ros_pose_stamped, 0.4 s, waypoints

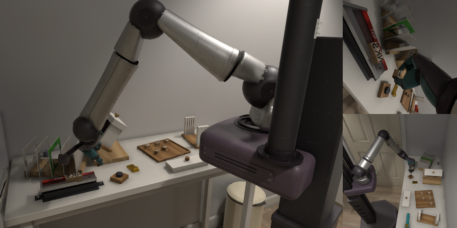R 541 237 88, 3 -53 -84, 100 4 1, 8, tips 15 31 124, 16 63 125, 7 45 62, -11 43 56, -22 42 51. Base. Camera -237 653 533, 67 -68 -29, -70 -71 4
pose: {position: {x: 0.5409, y: 0.2368, z: 0.0882}, orientation: {x: 0.667, y: 0.691, z: -0.189, w: 0.205}}
gripper: {position: 0.0075}
thumb: {thumb_x: 0.0153, thumb_y: 0.0314, thumb_z: 0.1240}
index: {index_x: 0.0157, index_y: 0.0627, index_z: 0.1252}
middle: {middle_x: 0.0068, middle_y: 0.0451, middle_z: 0.0623}
ring: {ring_x: -0.0105, ring_y: 0.0426, ring_z: 0.0560}
little: {little_x: -0.0220, little_y: 0.0417, little_z: 0.0511}
base: {forward: 0.0000, left: 0.0000, turn_left: 0.000}

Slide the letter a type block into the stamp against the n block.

pose: {position: {x: 0.5386, y: 0.2898, z: 0.0829}, orientation: {x: 0.769, y: 0.575, z: -0.224, w: 0.167}}
gripper: {position: 0.0000}
thumb: {thumb_x: 0.0165, thumb_y: 0.0474, thumb_z: 0.1185}
index: {index_x: 0.0182, index_y: 0.0461, index_z: 0.1202}
middle: {middle_x: 0.0068, middle_y: 0.0452, middle_z: 0.0622}
ring: {ring_x: -0.0107, ring_y: 0.0429, ring_z: 0.0556}
little: {little_x: -0.0214, little_y: 0.0409, little_z: 0.0513}
base: {forward: 0.0001, left: 0.0000, turn_left: 0.000}
